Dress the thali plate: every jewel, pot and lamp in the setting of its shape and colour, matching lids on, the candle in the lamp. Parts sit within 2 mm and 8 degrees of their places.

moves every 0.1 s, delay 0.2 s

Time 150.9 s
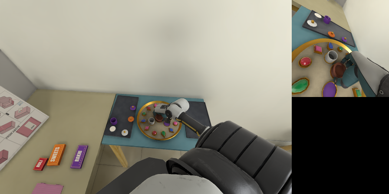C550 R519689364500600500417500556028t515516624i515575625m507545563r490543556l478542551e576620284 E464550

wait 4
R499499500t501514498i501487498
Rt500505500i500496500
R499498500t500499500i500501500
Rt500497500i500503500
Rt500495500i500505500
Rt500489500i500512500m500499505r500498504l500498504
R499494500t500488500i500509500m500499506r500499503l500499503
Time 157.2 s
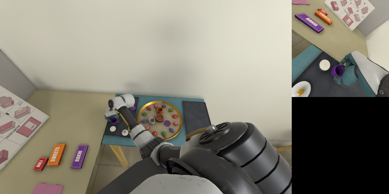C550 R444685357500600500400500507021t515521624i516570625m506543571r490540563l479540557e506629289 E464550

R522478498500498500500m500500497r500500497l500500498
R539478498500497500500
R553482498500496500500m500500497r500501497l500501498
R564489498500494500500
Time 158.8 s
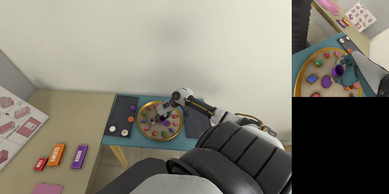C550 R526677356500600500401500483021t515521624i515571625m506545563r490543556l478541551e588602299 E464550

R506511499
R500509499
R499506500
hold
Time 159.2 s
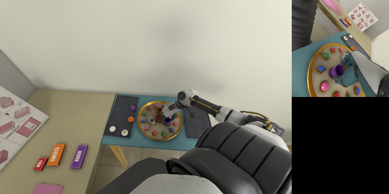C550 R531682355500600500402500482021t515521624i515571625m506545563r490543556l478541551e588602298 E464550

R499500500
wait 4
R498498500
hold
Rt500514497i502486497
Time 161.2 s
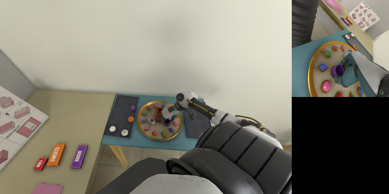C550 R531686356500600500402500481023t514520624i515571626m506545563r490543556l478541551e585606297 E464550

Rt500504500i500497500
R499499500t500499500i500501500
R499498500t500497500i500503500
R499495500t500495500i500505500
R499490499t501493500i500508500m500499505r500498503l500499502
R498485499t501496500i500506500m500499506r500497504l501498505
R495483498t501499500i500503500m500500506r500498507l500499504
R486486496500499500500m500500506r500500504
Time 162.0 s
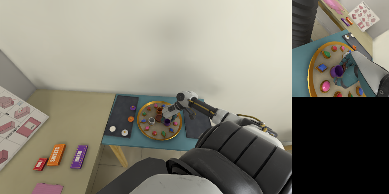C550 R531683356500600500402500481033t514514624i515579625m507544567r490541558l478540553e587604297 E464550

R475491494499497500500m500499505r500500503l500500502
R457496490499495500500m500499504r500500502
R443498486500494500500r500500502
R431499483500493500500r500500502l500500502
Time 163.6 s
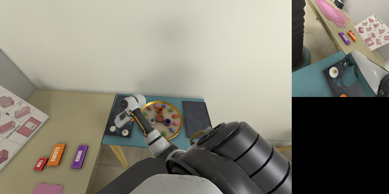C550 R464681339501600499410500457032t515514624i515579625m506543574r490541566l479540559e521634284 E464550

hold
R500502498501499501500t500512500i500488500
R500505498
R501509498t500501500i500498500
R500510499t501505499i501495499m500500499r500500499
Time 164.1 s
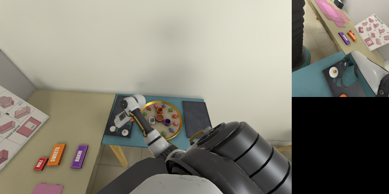C550 R464681339500600500410500456023t515520624i515573626m507543574r490541566l479540559e521634283 E464550

R500510499t500503500i500497500m500500501r500499500
R500508499t500503500
R499504499t500499500i499500500m500500501r500500501
Rt500505499i500493498m500500499r500500499
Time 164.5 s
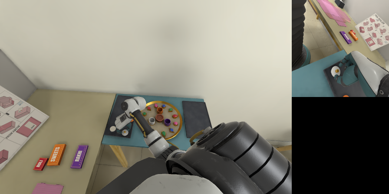C550 R464685339500600500410500456015t515526624i515568625m507543574r490540566l479540559e521634283 E464550

Rt500502500i500499500m499500500r500501500
Rt500504499i501495499m500500499
Rt500507498i501493498m500500497r500500498l500500498
R500499500t500502501i500497501m500501500r500500501l500499500
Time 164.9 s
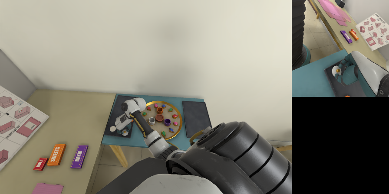C550 R464686339500600500410500456011t515528624i515565625m506543574r490540566l479540559e521634283 E464550

R500500500r500500501
Rt500500502i500500502m500500502
Rt500504500i501495500m500500501
Rt500506500i501493500
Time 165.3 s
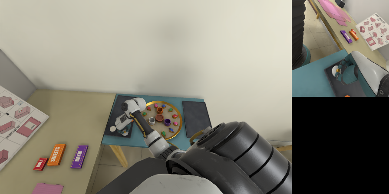C550 R464687339500600500410500456007t515530624i515562626m506544573r490540566l479539559e521634283 E464550

R500499499t500506500i501493500
Rt500501500i500496499
Rt501505498i501493497m500500499r500500499
Rt501510496i502488495m500500497r500500497l501501498
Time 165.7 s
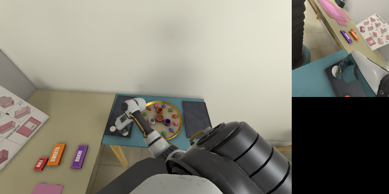C550 R464686339500600500410500456001t515534625i516558627m506544574r490540566l479539559e521634283 E464550

Rt501514495i502486494
Rm500500497r500500497l501501497
Rm500500497r500500497
R500497500t501511497i502489496m500500497r500500497l500500498
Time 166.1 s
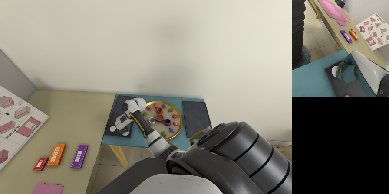C550 R464687339500600500410500456000t515535624i516556626m506544571r490540564l479540557e521634283 E464550

R502493500t500507498i501492498m500500497r500500497l500500498
R509487504t501506498i501494498m500500497r500500497l500500498
R520483508m500500497r500501498l500501498
R536482516
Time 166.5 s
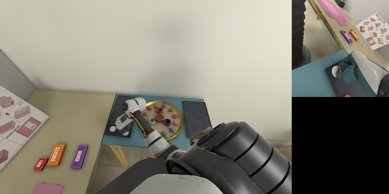C550 R465685339500600500410500456001t515535624i516557626m506544568r490540560l479540555e522634283 E464550

R551484522
R563486528i501493498
R568489530
R563491528
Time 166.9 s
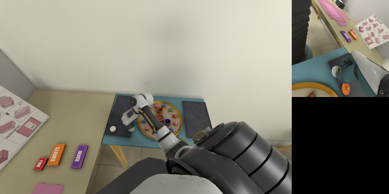C550 R479680346500600500410500456001t515534624i516557626m507544566r490541559l479541553e540631292 E464550

R553495523500501500500
R538497516
R522499509
R509500504
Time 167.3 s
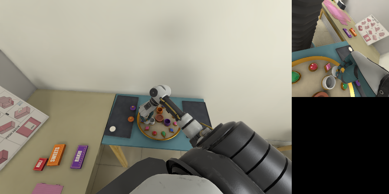C550 R501677356500600500410500457001t515534624i516557626m507544566r490541559l479541553e559622300 E464550

hold
hold
hold
hold
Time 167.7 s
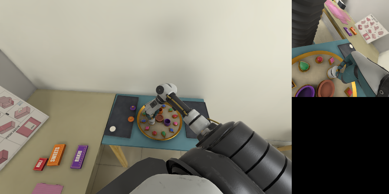C550 R506677358500600500410500457001t515534624i516557626m507544566r490541559l479541553e561621301 E464550

R499500499
R498502499
R498504499
R498505499
R499505499500499499500
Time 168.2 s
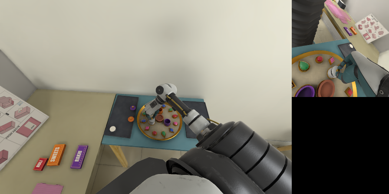C550 R505679358500600500410500457001t515534624i516557626m507544566r490541559l479541553e560622301 E464550

R500504499
R500503499
hold
Rt500507498
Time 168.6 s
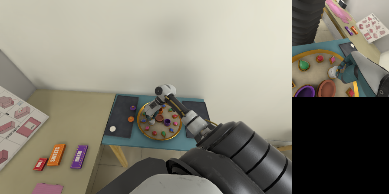C550 R505681358500600500410500456001t515534624i516557626m507544566r490541559l479541553e559622300 E464550

Rt500508498i501492498r499501499
Rt501510497i502491497m500501499l500501499
Rr500501499
Rt500504499i500496499
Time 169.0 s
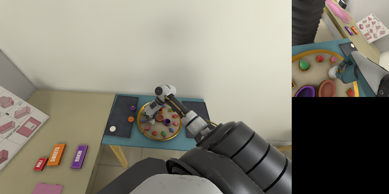C550 R505681358500600500410500456001t515534624i516556626m507544565r490542558l478541553e559623301 E464550

R500500499t500499500i499501500m500499501r501499501l500499501
Rt500497500i499503500r500499501
Rt500496500i499505500
R499496499t500487500i499516499m500500502r500500502l500500502
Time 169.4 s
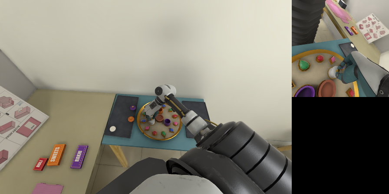C550 R505681358500600500410500456003t515532624i516557626m507544566r491541559l478541553e559622300 E464550

R498492499t500482500i499526498m500500505
R493487498500500501500t500486500i500520499
R487485496t500493500i500508500m500500506r499500502l500500502
R473488494i500499501
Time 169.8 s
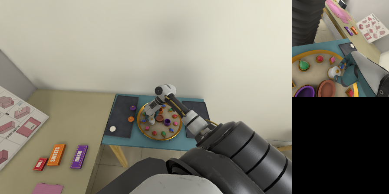C550 R505679357500600500410500456030t515516624i515580624m507544570r491541560l478541555e559622300 E464550

R458493491r500500502
R442500487r500500502l500500502
R433503485500501499500r500500502
R428505484r500500502
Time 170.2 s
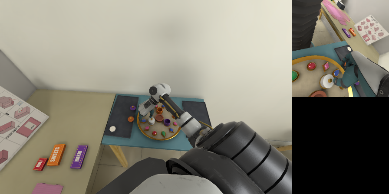C550 R491676355499600500410499456032t515515624i515579625m507544574r490541563l478541557e548627298 E464550

R429504484r500500502
R430504484500500500500m500500501l501499501
R432505485r500499501
R441505487r500499501
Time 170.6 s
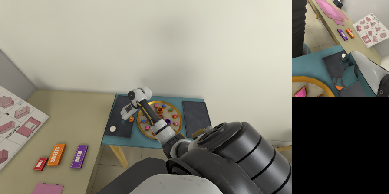C550 R465679349500600499410500457032t515515624i515579625m507544574r490541565l478540558e521631292 E464550

R453504489
R469502492l500499501
R483500495
R494499497
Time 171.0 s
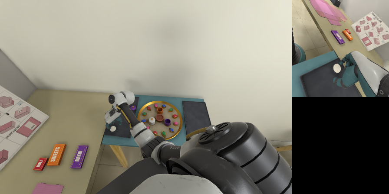C550 R446681345500600499410500457032t515515624i515579625m507544575r490540566l479539559e505628290 E464550

hold
hold
hold
R499499499
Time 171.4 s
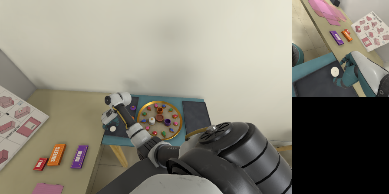C550 R444681344500600500410500457032t515515624i515579625m507544575r490540566l478539560e503628290 E464550

hold
R500499498
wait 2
R500498499
hold
R500499499
R500502499
R500506499
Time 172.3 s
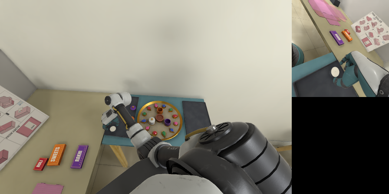C550 R445681344500600500410500457032t515515624i515579625m507544575r490540566l478539560e503628289 E464550

R500510499
R499512500
R499511499
R499508499
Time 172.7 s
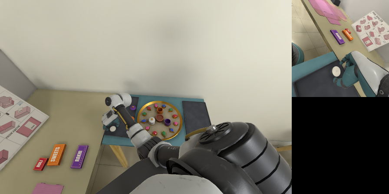C550 R445685344500600499410500457032t515515624i515579625m507544575r490540566l478539560e503628290 E464550

hold
hold
R500499499
hold
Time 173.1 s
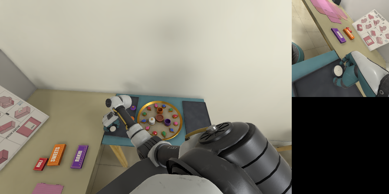C550 R444687344500600500410500457032t515515624i515579625m507544575r490540566l478539560e503627290 E464550

Rt500502500i500497500
R500499499t500505500i500495500
R500500499i500495500
Rt500505500i500494500
R500500499t500504500i500495500
Rt500504500i500494500
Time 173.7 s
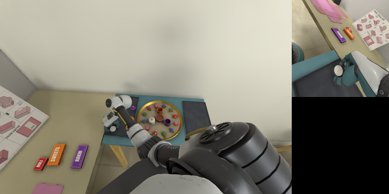C550 R445688344500600500410500457024t515519624i515574626m507544575r490540566l478539560e503628290 E464550

Rt500504500i500494500
Rt501504499i501495499m500500499l501500499
Rt501509498i502490498m500500497r500500497l501501498
Rt501515497i502486496l501500497
Rm500500497r500500497l501500497
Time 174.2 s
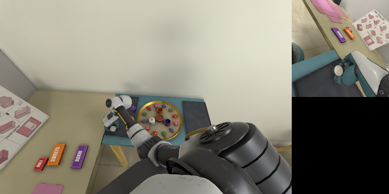C550 R445688344500600500410500457021t515521625i515570626m507544574r490540566l479539559e503628290 E464550

R501495499t501516497i501485496m500500497r500500497l501500497
R502491500m500500497r500500497
R508485502501501500500m500500497r500500497l500500498
R518482504501503500500m500500497r500500497l500500498
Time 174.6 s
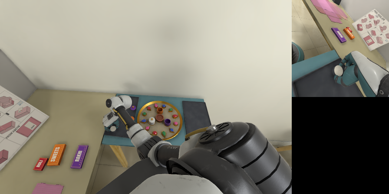C550 R445687344500600500410500457019t515522624i515569625m507544570r490540562l479539556e504628290 E464550

R533481507500507500500
R548482510500510500500m500500497r500501497l500501498
R560485514500512500500
R566487516500513500500m500500497
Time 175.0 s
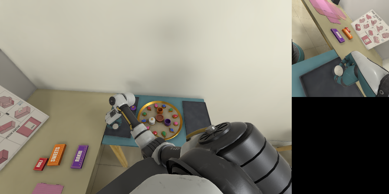C550 R453681347500600500407500462019t515522624i515569625m507544567r490540559l479539553e514631289 E464550

R568489517499513500500m500501498r499501499l500501499
R568489518500514500500
R568490517500514500500
R568491517500514500500m500500499r500502499l500501499
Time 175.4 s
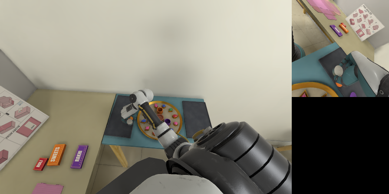C550 R478677353500600500402500478020t515522624i515569625m507545563r490541557l478541552e541631292 E464550

R567493517500513500500
R564497516500513500500
R555502514500511500500
R543507511500509500500
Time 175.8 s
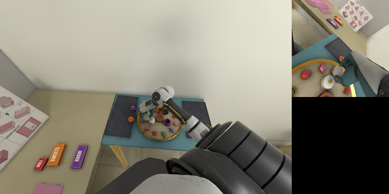C550 R503674360500600500400500496020t515522624i515569625m507545562r490543556l478542551e571618296 E464550

R527510507
R514512503500503499500
R505511501
R501508500
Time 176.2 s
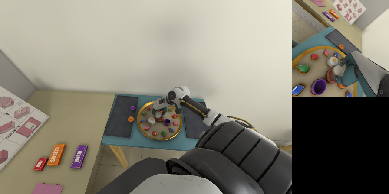C550 R518677364499600500400499506020t515522624i515569625m507545562r490543556l478542551e580610297 E464550

R499504500
hold
hold
hold
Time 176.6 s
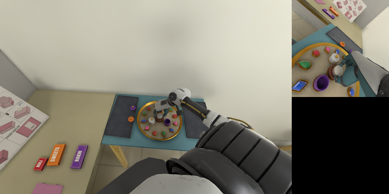C550 R519680364500600500400500507020t515522624i515569625m507545562r490543556l478542551e579612297 E464550

hold
hold
hold
R498498500
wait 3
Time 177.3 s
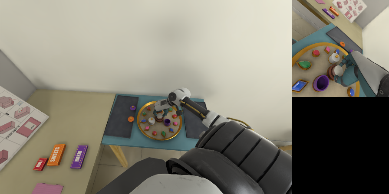C550 R519680364500600500400500507020t515522624i515569625m507545562r490543556l478542551e579612297 E464550

R499500499
R500501499
R500503499
R500504499
R499505499500500501500
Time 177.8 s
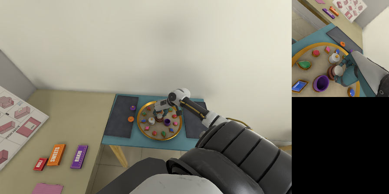C550 R519681364500600500400500507020t515522624i515569625m507545562r490543556l478542551e579612297 E464550

R499505500
R499504500
R499503500
R499503499
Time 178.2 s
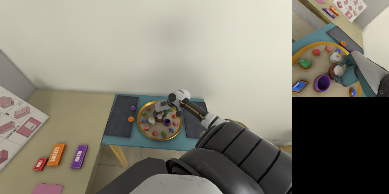C550 R519683364499600500400499507020t515522624i515569625m507545562r490543556l478542551e577614296 E464550

Rt500515497
R499499500
hold
R499499500
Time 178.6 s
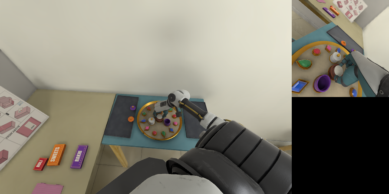C550 R519684364500600500400500507020t514522624i514569625m507545562r490543556l478542551e577614297 E464550

hold
hold
hold
R500498499t501514497i502487497
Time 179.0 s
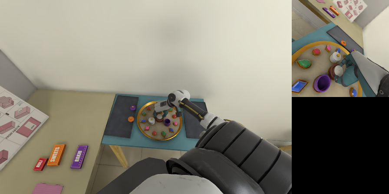C550 R519684364499600500400499507020t514522624i514569625m507545562r490543556l478542551e577614296 E464550

Rt500506499i501494499
Rt500499500i500501500
R499497499t500497500i500502500
R499493499500500499500t500496500i500504500
R498489499t501493500i500508500m500499504r500499502l500499501
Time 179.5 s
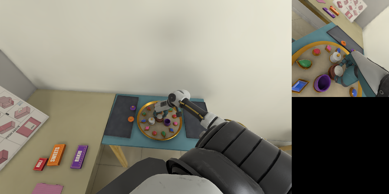C550 R519683364499600500400499507022t514521625i514571625m507545562r490543556l478542551e577614296 E464550

R496483500t501495500m500498507r500499504l501498505
R491479500t501498500i500504500m500499509l500499504
R477482499r500498506l501498504
R462488499m499501505r500499505l501499505
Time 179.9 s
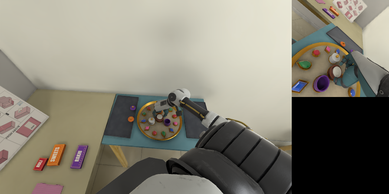C550 R518679364500600500400500507031t514515625i514578625m507543567r490542559l478540554e579612297 E464550

R443494498r500499505l501499504
R432498498500501500500r500500502l500500502
R425502498m500500501r500500502l500500501
R427506498
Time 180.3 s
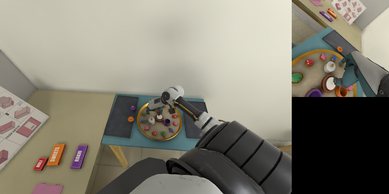C550 R503675364500600500400500507031t515515624i514578625m506544574r490540565l479539559e562623295 E464550

R436508498
R450509498
R469507498
R483505499
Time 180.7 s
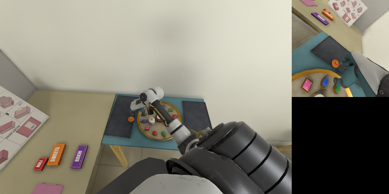C550 R478678363500600500400500508031t515515624i515578625m506544574r490541566l479539559e535631293 E464550

hold
R498500499
hold
hold
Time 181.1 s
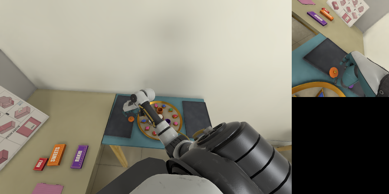C550 R471680363500600500400500508031t515515624i515578625m506544574r490541566l479539559e530631293 E464550

hold
hold
R501499499
hold
hold
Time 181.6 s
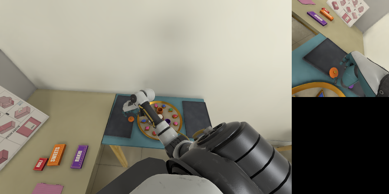C550 R471680363500600500400500508031t515515624i515578625m506544574r490541566l479539559e530632293 E464550

hold
R500501499t500506500i500494500
R499505499t501502500i501498500
R499509499t501507499i501493499m500500499r500500499l500500499
R499511499t500505500i500495500m500500501r500499500l501500500
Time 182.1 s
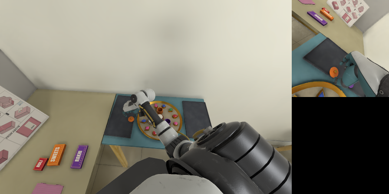C550 R472682363500600500400500508026t515518625i515575625m506544574r490541566l479539559e530632293 E464550

R499510499m500500501
R499508499500499500500t500503500i500497500m500500501l500500501
Rt500504500i500496500
Rt500503499i500496499m500500499r500501500
